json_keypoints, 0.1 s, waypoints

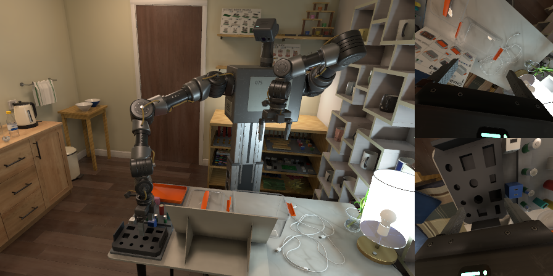R 357 -602 95, 0 0 -100, -95 31 0, 88. L 314 -43 469, 0 0 -100, 0 100 0, 110. Base. Camera 1248 -516 838, -92 18 -36, 18 98 3
{"right": {"points": [357.5, -601.5, 215.1, 408.4, -618.5, 95.0, 306.3, -584.9, 95.1]}, "left": {"points": [314.2, -42.6, 589.4, 314.1, 22.5, 469.5, 314.2, -107.5, 469.4]}, "base": [0.0, 0.0, 0.000]}

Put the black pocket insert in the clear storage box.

{"right": {"points": [355.9, -602.0, 204.8, 388.1, -612.2, 84.8, 324.2, -590.4, 84.8]}, "left": {"points": [314.2, -41.7, 589.3, 314.2, 23.4, 469.4, 314.2, -106.6, 469.3]}}
